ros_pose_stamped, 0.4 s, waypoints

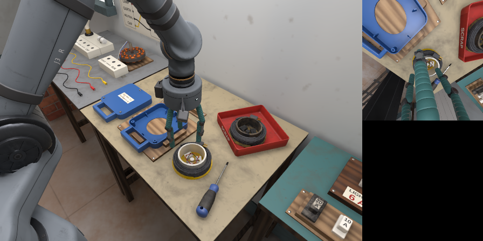R 522 -80 98, 0 1 -100, 93 -37 -1, 79. Base. Camera 106 -282 594, 65 33 -68, 42 -91 -4
pose: {position: {x: 0.5216, y: -0.0797, z: 0.0981}, orientation: {x: -0.828, y: -0.561, z: -0.001, w: 0.004}}
gripper: {position: 0.0794}
base: {forward: 0.0000, left: 0.0000, turn_left: 0.000}

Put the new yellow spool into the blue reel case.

pose: {position: {x: 0.5010, y: -0.1146, z: 0.0992}, orientation: {x: -0.828, y: -0.561, z: 0.001, w: 0.007}}
gripper: {position: 0.1119}
